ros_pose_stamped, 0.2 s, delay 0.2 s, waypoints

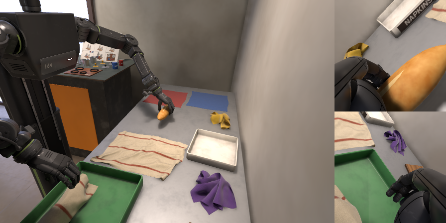R 379 -351 946, 0 0 -100, 94 34 0, 52, tips 12 7 104, 18 71 106, 3 72 105, -10 72 102, -23 74 92. L 508 288 857, 6 -1 -100, -99 14 -6, 47, tips 12 -8 104, 18 -67 105, 3 -67 105, -10 -67 102, -23 -67 92. Base. Camera 755 -643 1383, -22 85 -48, 97 26 3
right_pose: {position: {x: 0.3792, y: -0.3512, z: 0.9462}, orientation: {x: 0.574, y: 0.819, z: -0.001, w: 0.003}}
right_gripper: {position: 0.0521}
right_thumb: {thumb_x: 0.0125, thumb_y: 0.0067, thumb_z: 0.1042}
right_index: {index_x: 0.0181, index_y: 0.0712, index_z: 0.1056}
right_middle: {middle_x: 0.0030, middle_y: 0.0717, middle_z: 0.1054}
right_ring: {ring_x: -0.0102, ring_y: 0.0716, ring_z: 0.1024}
right_little: {little_x: -0.0231, little_y: 0.0739, little_z: 0.0916}
left_pose: {position: {x: 0.5081, y: 0.2878, z: 0.8565}, orientation: {x: -0.656, y: 0.754, z: -0.020, w: 0.019}}
left_gripper: {position: 0.0467}
left_thumb: {thumb_x: 0.0121, thumb_y: -0.0076, thumb_z: 0.1044}
left_index: {index_x: 0.0177, index_y: -0.0670, index_z: 0.1052}
left_middle: {middle_x: 0.0033, middle_y: -0.0669, middle_z: 0.1052}
left_ring: {ring_x: -0.0102, ring_y: -0.0665, ring_z: 0.1021}
left_little: {little_x: -0.0226, little_y: -0.0671, little_z: 0.0920}
base: {forward: 0.0000, left: 0.0000, turn_left: 0.000}

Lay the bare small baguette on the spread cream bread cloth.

right_pose: {position: {x: 0.3793, y: -0.3516, z: 0.9463}, orientation: {x: 0.570, y: 0.822, z: 0.000, w: 0.004}}
right_gripper: {position: 0.0520}
right_index: {index_x: 0.0181, index_y: 0.0706, index_z: 0.1055}
right_middle: {middle_x: 0.0031, middle_y: 0.0711, middle_z: 0.1054}
right_ring: {ring_x: -0.0102, ring_y: 0.0710, ring_z: 0.1024}
left_pose: {position: {x: 0.4877, y: 0.2098, z: 0.8565}, orientation: {x: -0.652, y: 0.758, z: -0.018, w: 0.018}}
left_gripper: {position: 0.0328}
left_thumb: {thumb_x: 0.0141, thumb_y: -0.0286, thumb_z: 0.1014}
left_index: {index_x: 0.0175, index_y: -0.0539, index_z: 0.1032}
left_middle: {middle_x: 0.0034, middle_y: -0.0597, middle_z: 0.1031}
left_ring: {ring_x: -0.0106, ring_y: -0.0640, ring_z: 0.1022}
left_little: {little_x: -0.0225, little_y: -0.0670, little_z: 0.0920}
base: {forward: -0.0002, left: -0.0009, turn_left: 0.000}
